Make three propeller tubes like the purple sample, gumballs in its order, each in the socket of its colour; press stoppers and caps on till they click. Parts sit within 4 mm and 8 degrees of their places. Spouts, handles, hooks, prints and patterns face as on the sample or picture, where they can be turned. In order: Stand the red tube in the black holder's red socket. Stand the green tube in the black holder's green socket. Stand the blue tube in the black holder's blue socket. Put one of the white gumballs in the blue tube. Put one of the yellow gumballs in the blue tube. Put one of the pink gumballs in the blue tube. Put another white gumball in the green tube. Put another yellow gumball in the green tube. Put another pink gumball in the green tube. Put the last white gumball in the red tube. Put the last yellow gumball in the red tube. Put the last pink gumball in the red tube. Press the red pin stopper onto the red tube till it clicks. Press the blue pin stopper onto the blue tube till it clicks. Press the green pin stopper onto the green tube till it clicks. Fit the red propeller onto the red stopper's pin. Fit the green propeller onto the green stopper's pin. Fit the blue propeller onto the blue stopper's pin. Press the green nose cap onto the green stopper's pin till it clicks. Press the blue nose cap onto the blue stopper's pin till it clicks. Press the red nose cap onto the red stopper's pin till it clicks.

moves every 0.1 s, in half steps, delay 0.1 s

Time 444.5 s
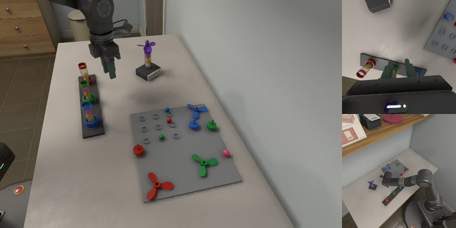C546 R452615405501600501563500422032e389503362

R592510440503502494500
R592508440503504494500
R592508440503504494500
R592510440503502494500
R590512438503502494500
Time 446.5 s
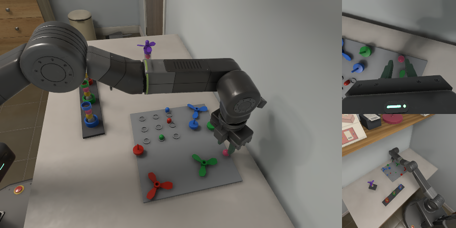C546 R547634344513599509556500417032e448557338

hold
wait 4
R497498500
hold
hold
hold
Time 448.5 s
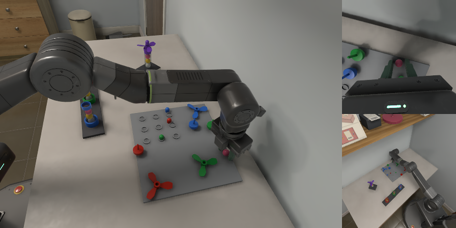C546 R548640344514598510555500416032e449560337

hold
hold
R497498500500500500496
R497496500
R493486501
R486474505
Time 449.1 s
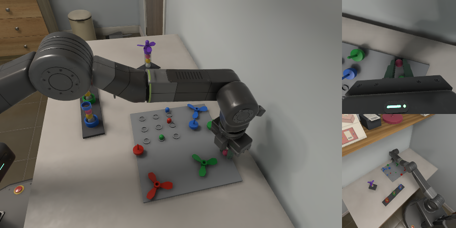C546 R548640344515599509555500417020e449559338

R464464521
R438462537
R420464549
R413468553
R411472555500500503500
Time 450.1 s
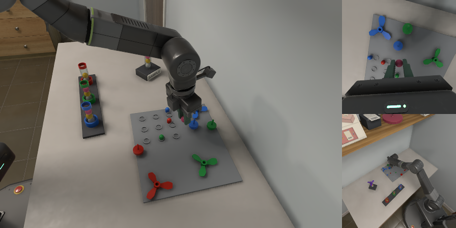C546 R510625368513599508555500417020e421520349

R408480555499500504500
R410480556499500504500
R411480555499500504500
R410482553497500506500
R408484555497500506500
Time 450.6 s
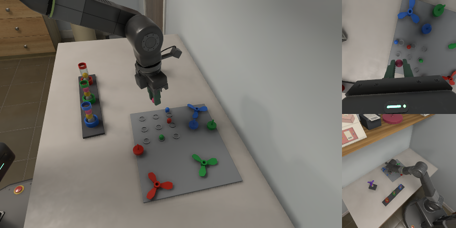C546 R488620382510599507555500416020e409511354

R410484556497498506500
R410484556
R408484555499500504500
R408484555497500506500
R410486556497500506500
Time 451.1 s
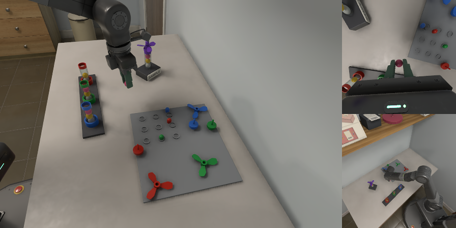C546 R461616399506600504555500417020e391503359

R410490556499500504500
R408490555499500504500
R408492555499500504500
R411492555499500504500
R413496553
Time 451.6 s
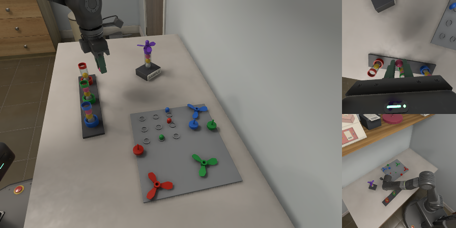C546 R439614413503600501555500417020e381501363

R416502551500500503500
R428510544500500503500
R447518532
R471522516499500501500
R490520504
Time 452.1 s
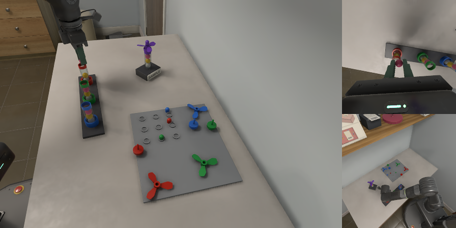C546 R418616426501600500555500417020e372501369

hold
R500502497501500501500
hold
hold
hold
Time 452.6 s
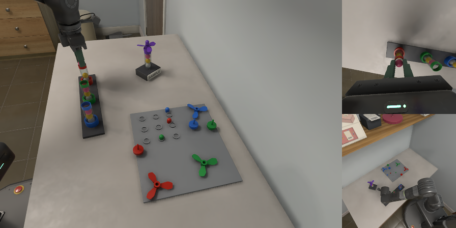C546 R418618426500600500555500417020e373502370

hold
R500500497
R501500496
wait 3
R500498500500500500512
hold
hold
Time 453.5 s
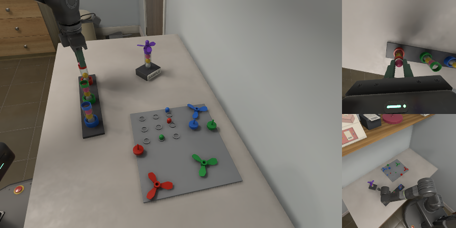C546 R418619426500600500555500417020e373502370

hold
hold
hold
R501492496
R503482492
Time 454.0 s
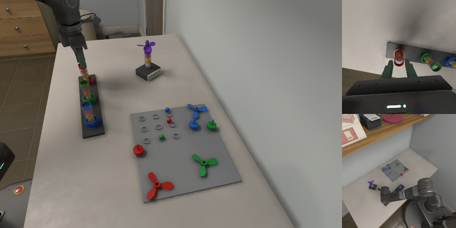C546 R418618426500600500555500417032e373502370

R515476475
R533476451
R551484429500500500484
R561492416
R564498411
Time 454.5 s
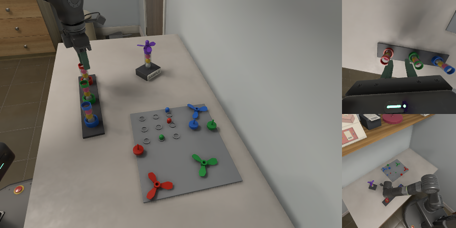C546 R429614412500600500555500417032e376498361

R565504409
R565506409
R564508411
R564510411
R564512411
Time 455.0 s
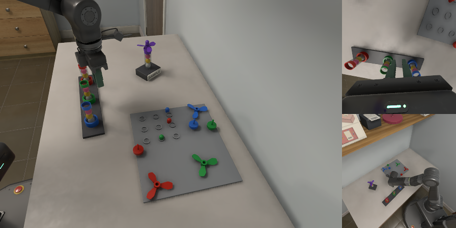C546 R447616388499600500555501417016e385498353

R563514409
R563516409
R564518411
R563518412
R561522413
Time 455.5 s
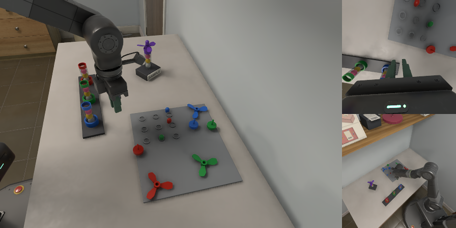C546 R464621364499600500555501417016e397501345

R561524413
R555528422
R546528436
R532524453
R518518472
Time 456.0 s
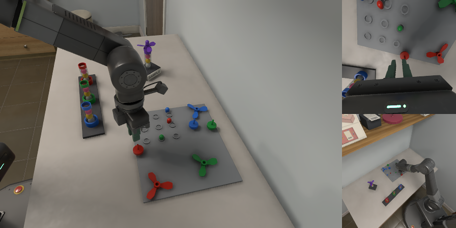C546 R478627346499600500555500417016e408506340

R506512486
hold
hold
hold
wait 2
R499498501
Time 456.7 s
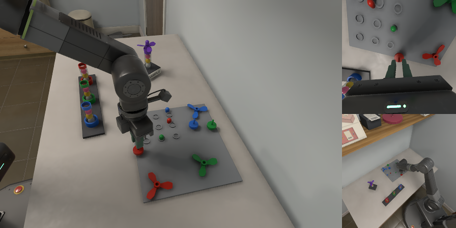C546 R479630344500600500555500417016e411508339

hold
hold
hold
R499512499
R499526499
R499530499
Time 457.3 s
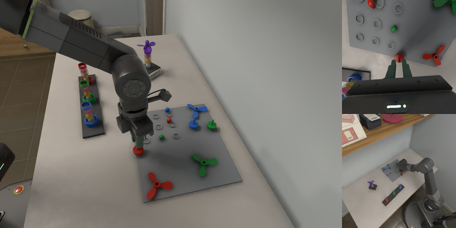C546 R479631344500600500555500417016e412509339

R496526499
R496516499
R499508499
hold
hold
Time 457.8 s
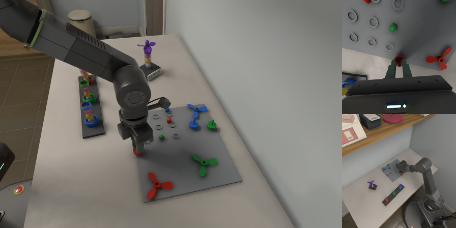C546 R479637344500600500555500417016e415512340

R497498500501500499483
hold
R499498499500500500500
hold
R499496499
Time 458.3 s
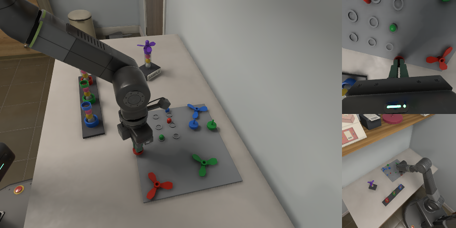C546 R479637344500600500555500417005e415512340

R496484501
R493468507
R477450528
R461440552
R446442571
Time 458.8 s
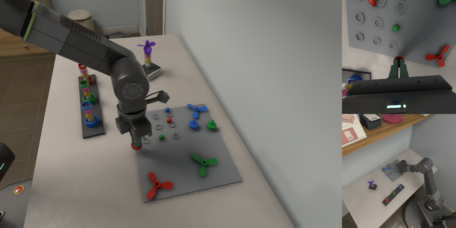C546 R477631346500600500555500417005e410508340

R439452578
R436458584
R435464585
R435468588
R433472586
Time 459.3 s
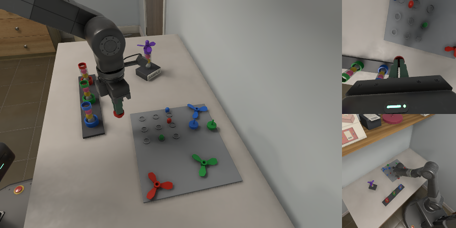C546 R460617370500600500555500417005e391499347

R433474586
R433476586
R433478589
R433482589
R432484588
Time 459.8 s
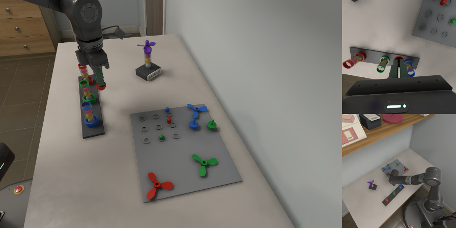C546 R442611395500600500555500417005e380496354

R432488588
R433492586
R435496585
R443502574
R455508560
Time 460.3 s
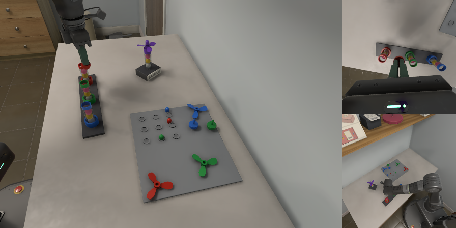C546 R424609418500600500555500417005e372498363

R471512539
R483514522
R493508507
hold
hold
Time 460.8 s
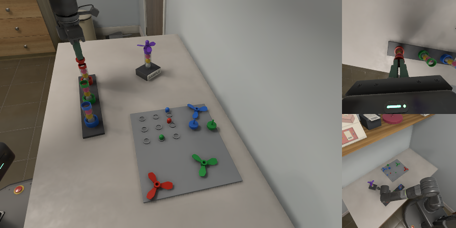C546 R418612426500600500555500417005e371500367

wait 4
R500500497
hold
hold
hold
R501502499
R501508499
R499512499
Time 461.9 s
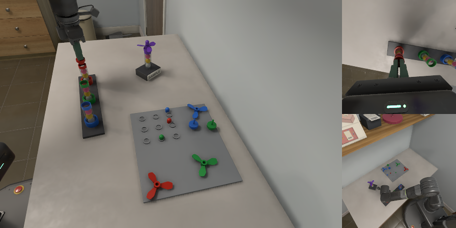C546 R418612426500600500555500417005e372500367

R499514499
R499514499
R500514497
R500512497
R499512499
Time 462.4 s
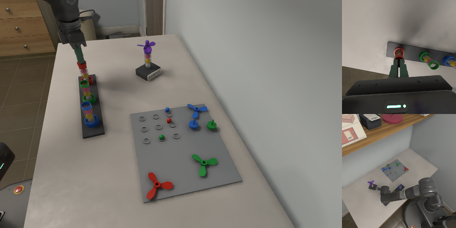C546 R418616426500600500555500417005e372501369

R499518499
R500520497
R500520497
hold
hold
R500508497
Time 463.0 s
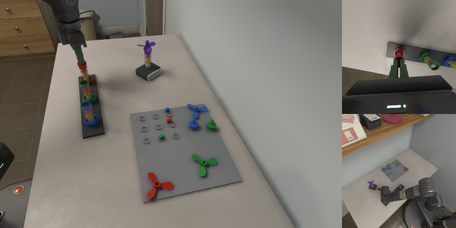C546 R418616426500600501555500417005e373501369

R500500497499500501512
R500498497
hold
hold
R499494499
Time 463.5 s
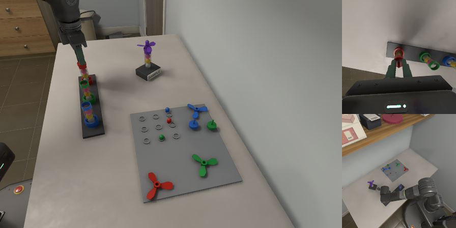C546 R418616426500600500555500417017e373501369

R499482499
R500468497
R507456493
R519454488
R549468473
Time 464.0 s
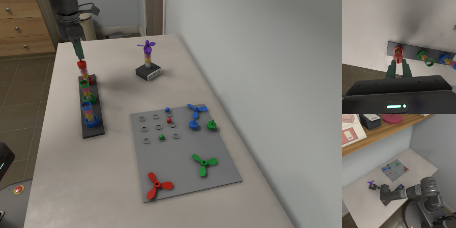C546 R420608425500600500555500417017e372499365

R577486459
R593500449
R599506447
R599510444
R597512445
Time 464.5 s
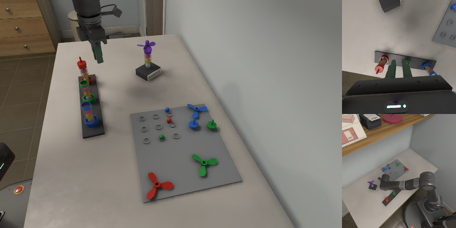C546 R442607414499600500555500417017e380500362

R599514447
R599516447
R599518447
R596518447
R596518447
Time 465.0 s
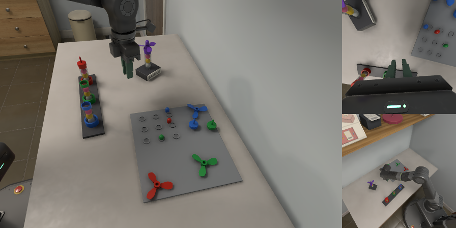C546 R472612398499600500555500417017e400509361

R596520447
R596522447
R596522447
R594524448
R594526448
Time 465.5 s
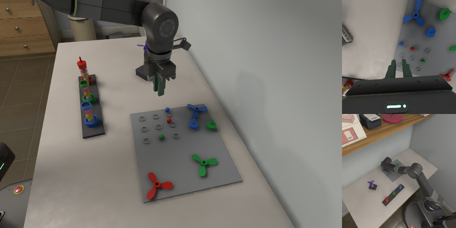C546 R499619384499600500555500417017e419522358

R593530449
R590532449
R577530456
R561528466
R540524478
